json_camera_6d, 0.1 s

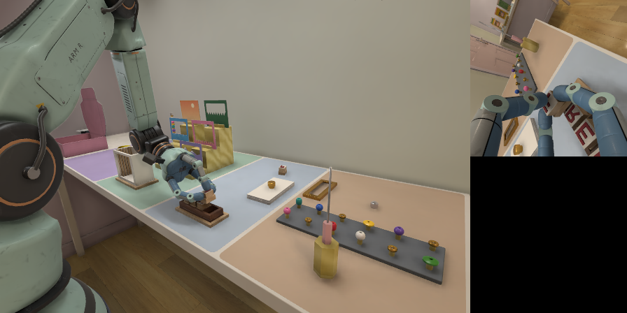R -69 79 557, 71 52 -47, -23 81 54, 15, tips 0 -10 142, 17 5 145, -18 5 145. Base. Camera 301, -6 -96 -29
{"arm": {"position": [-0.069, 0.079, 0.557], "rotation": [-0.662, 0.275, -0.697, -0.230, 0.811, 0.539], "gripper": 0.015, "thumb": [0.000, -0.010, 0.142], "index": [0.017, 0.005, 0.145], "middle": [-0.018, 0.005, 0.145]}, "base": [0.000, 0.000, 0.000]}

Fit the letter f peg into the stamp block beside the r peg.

{"arm": {"position": [-0.068, 0.084, 0.553], "rotation": [-0.663, 0.274, -0.697, -0.231, 0.810, 0.539], "gripper": 0.000, "thumb": [0.000, -0.010, 0.142], "index": [0.005, 0.003, 0.140], "middle": [-0.006, 0.003, 0.140]}, "base": [0.000, 0.000, 0.000]}
